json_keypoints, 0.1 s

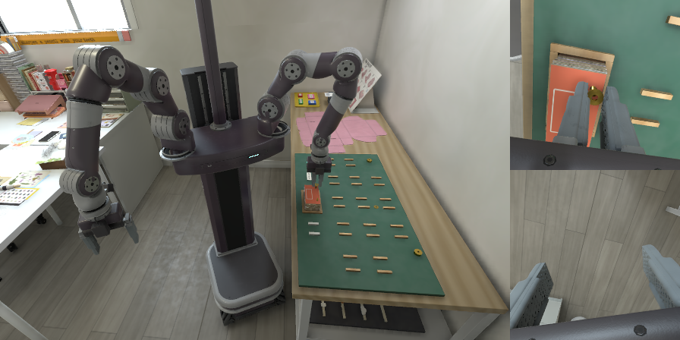R 341 -411 1034, 0 0 -100, 0 100 0, 94. L 175 338 889, -1 0 -100, 42 91 0, 17. Base. Camera 931 -165 1621, -77 23 -59, 33 94 -5
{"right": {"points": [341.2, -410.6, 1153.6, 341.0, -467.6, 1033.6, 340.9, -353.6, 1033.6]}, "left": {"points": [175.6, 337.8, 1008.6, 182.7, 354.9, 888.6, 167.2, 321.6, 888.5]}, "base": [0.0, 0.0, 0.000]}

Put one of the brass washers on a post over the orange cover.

{"right": {"points": [341.2, -410.7, 1153.6, 341.1, -467.6, 1033.5, 341.1, -353.6, 1033.6]}, "left": {"points": [175.3, 337.2, 1006.4, 181.1, 351.6, 886.4, 168.1, 323.7, 886.4]}, "base": [0.0, -0.1, 0.000]}
